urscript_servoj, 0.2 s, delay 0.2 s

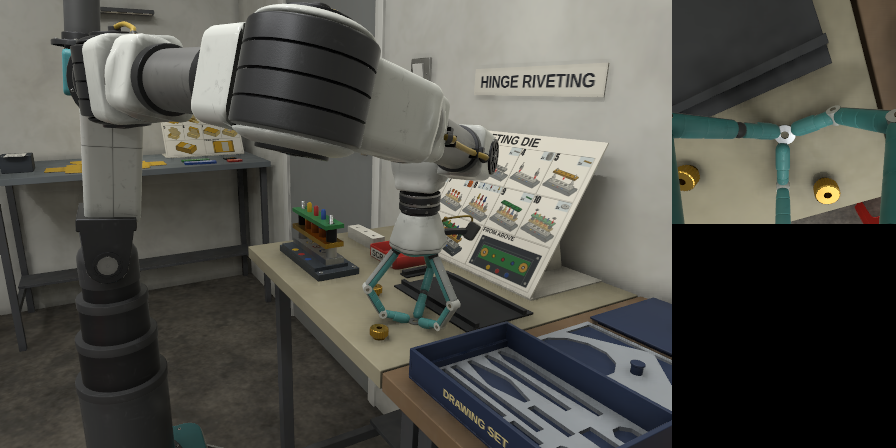R joints 97 77 -106 112 -95 74 -3, 436 -344 -21, 3 2 -100, -79 -62 -4, 15, tips 0 -11 167, 14 7 168, -13 6 167. Torso joints 280. Base. Camera 28 -931 356, 40 88 -27, 91 -42 0
servoj([1.6924, 1.3506, -1.8556, 1.9479, -1.6656, 1.2931, -0.0589])
rq_move(234)
set_thumb([0.000, -0.011, 0.167])
set_index([0.014, 0.007, 0.168])
set_middle([-0.013, 0.006, 0.167])
set_torso([0.280])
set_base([0.000, 0.000, 0.0000])

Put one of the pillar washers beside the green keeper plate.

servoj([1.7212, 1.3447, -1.8265, 1.9773, -1.6418, 1.3460, -0.0556])
rq_move(255)
set_thumb([0.000, -0.008, 0.165])
set_index([0.008, 0.004, 0.165])
set_middle([-0.006, 0.005, 0.165])
set_base([0.000, 0.000, 0.0001])
